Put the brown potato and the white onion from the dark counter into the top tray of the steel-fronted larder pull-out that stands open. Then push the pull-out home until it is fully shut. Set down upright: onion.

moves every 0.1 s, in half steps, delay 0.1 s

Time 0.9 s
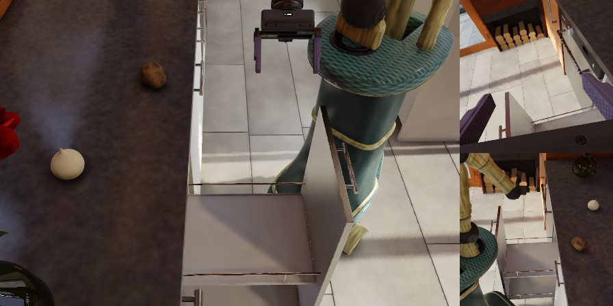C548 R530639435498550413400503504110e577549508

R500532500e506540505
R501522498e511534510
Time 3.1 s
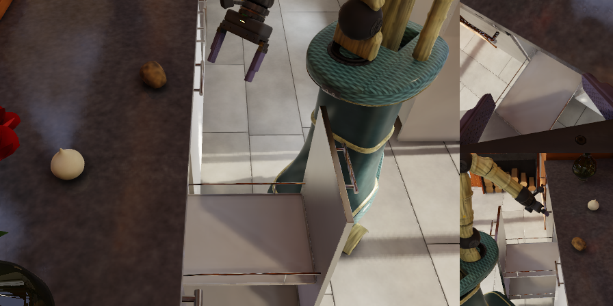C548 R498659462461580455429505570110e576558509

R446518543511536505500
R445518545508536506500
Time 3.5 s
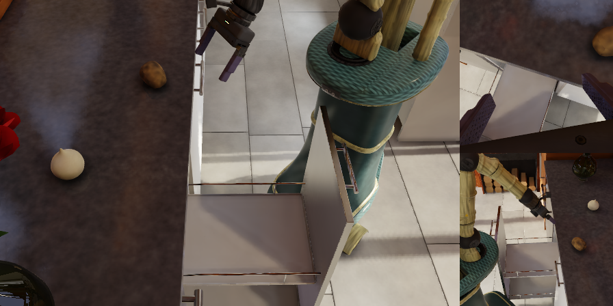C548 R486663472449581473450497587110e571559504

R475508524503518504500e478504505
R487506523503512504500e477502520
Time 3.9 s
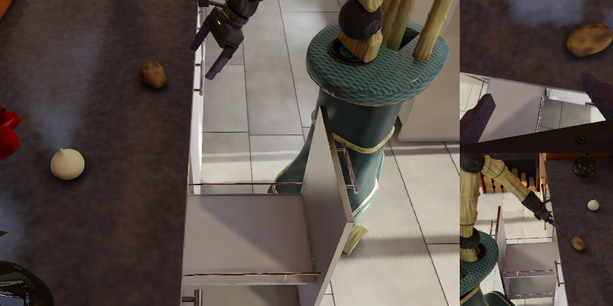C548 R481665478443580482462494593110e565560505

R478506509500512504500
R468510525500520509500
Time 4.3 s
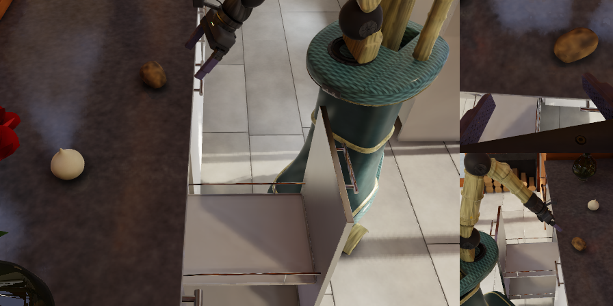C548 R475667482437577490476492597110e559562508

R437518550492534516500
R444516549492530516500
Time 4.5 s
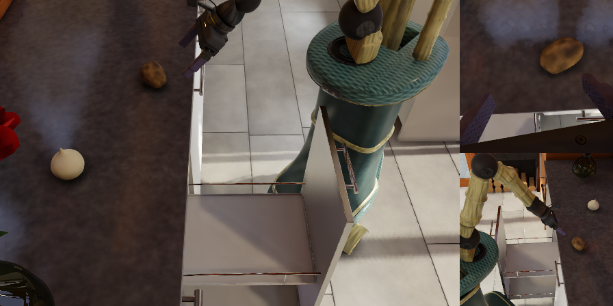C548 R468669487432573497488494599110e553564510

R449514542491526518500
R460512532491520514500
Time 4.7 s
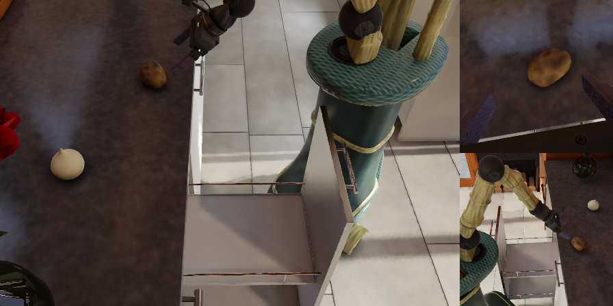C548 R462671493427569502500496600110e547566512

R474508521494514508500
R489502510497506505500
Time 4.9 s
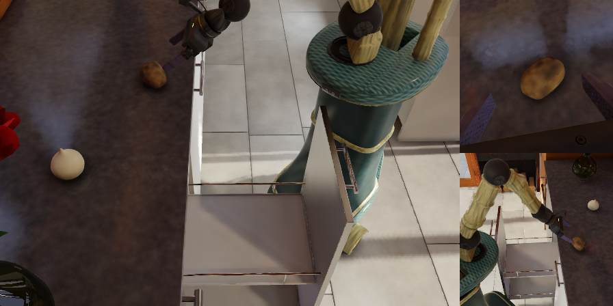C548 R458672496425566505507500600110e542569514

hold
hold
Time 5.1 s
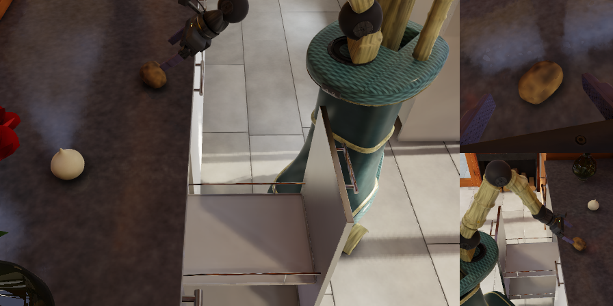C548 R457672497424564506508500600110e541570514

hold
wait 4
R496512500500496500500
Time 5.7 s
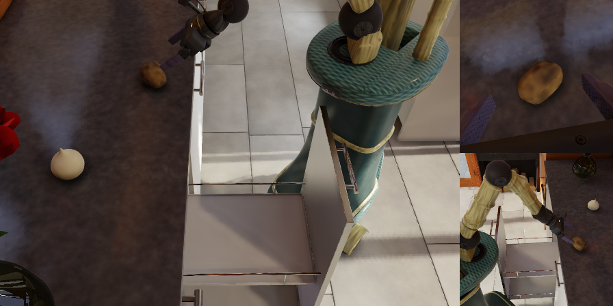C548 R457672497424564506508500600110e541570514

R490526502500490500500
R480540506500482500500
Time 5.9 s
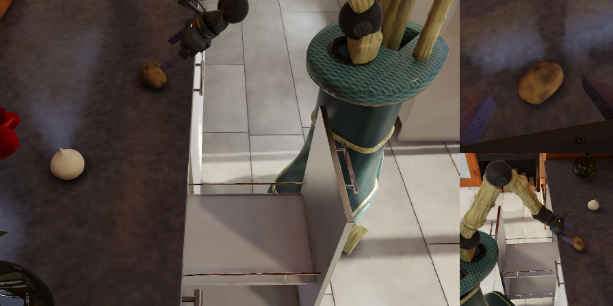C548 R457673496424564505507500600110e540570515

R475550506500476500500
R469550505500482500500
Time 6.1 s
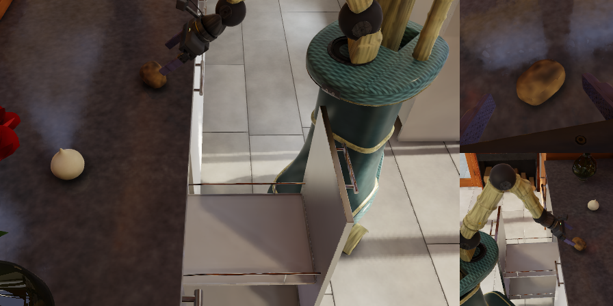C548 R455677497423564501501500600110e535573518

R466544502500490500500
R466538497
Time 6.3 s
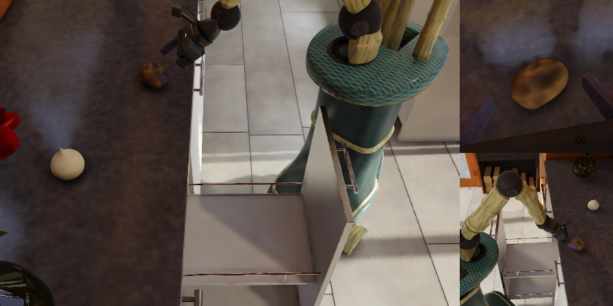C548 R453682498424565496494500600110e529578523

R463534498499498502494
R468528498
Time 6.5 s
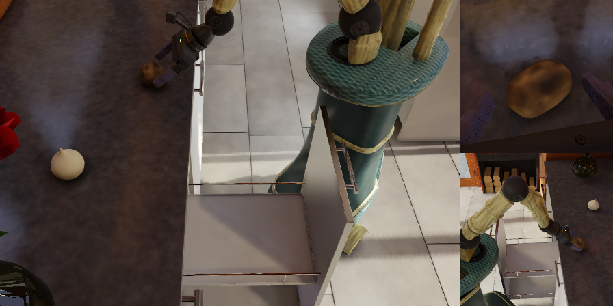C548 R448687498424565494492500600110e524582524

R479518499500500500494
R490508498500500500494
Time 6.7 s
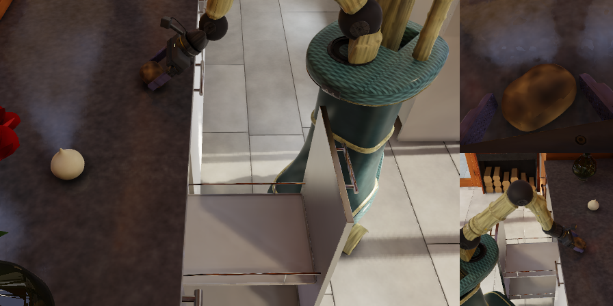C548 R444691497424564493491500600104e520585525

R496504498500500500494
R497502501500500500494
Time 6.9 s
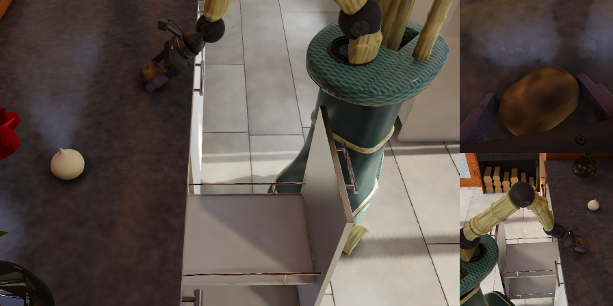C548 R443692497424564493491500600098e519587525

R497500501500500500494
R500500500500500500494
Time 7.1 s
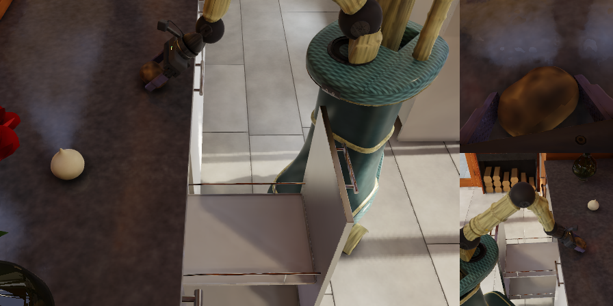C548 R442692497424564493491500600092e519587525

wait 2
R500500500500500500494
hold
R499500502
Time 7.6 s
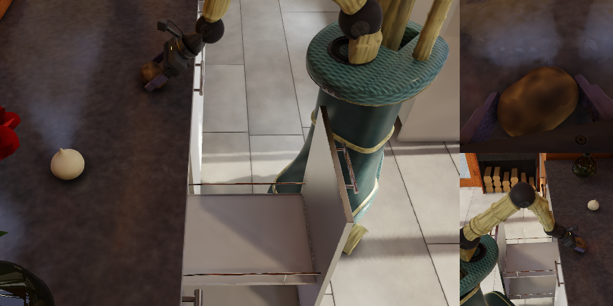C548 R442692497424564493491500600090e519587525

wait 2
R503484499500502500500
R510466494500506500500
